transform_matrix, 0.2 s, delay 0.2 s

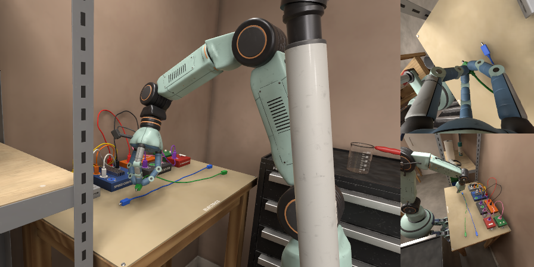R 395 88 76, -18 40 -90, 37 -82 -44, 3, tips 0 -4 141, 12 2 144, -12 1 144. Base. Camera -112 595 356, 53 -83 -19, -83 -55 8
matrix: 0.910 0.372 -0.181 0.395 0.414 -0.817 0.402 0.088 0.001 -0.441 -0.898 0.076; gripper: 0.003; thumb: 0.000 -0.004 0.141; index: 0.012 0.002 0.144; middle: -0.012 0.001 0.144
base: 0.000 0.000 0.000

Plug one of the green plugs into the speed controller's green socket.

matrix: 0.782 0.623 -0.008 0.436 0.623 -0.782 0.009 0.052 -0.001 -0.012 -1.000 0.088; gripper: 0.000; thumb: 0.000 -0.002 0.140; index: -0.005 -0.003 0.135; middle: 0.005 -0.003 0.136
